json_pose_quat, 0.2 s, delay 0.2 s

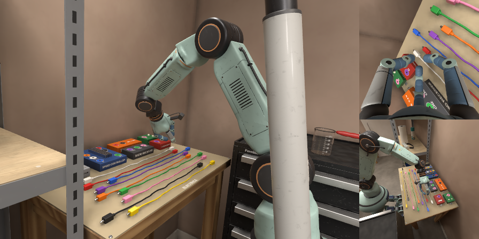R 461 -244 80, 2 -71 -71, -2 71 -71, 22, tips 0 -19 147, 16 10 146, -16 9 146. Base. Camera -112 595 356, 53 -83 -19, -83 -55 8
{"arm": {"position": [0.461, -0.244, 0.080], "rotation": [0.005, -0.011, 0.924, -0.381], "gripper": 0.022, "thumb": [0.000, -0.019, 0.147], "index": [0.016, 0.010, 0.146], "middle": [-0.016, 0.009, 0.146]}, "base": [0.000, 0.000, 0.000]}

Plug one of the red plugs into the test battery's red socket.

{"arm": {"position": [0.461, -0.244, 0.054], "rotation": [0.006, -0.011, 0.924, -0.381], "index": [0.017, 0.010, 0.147], "middle": [-0.017, 0.010, 0.147]}}
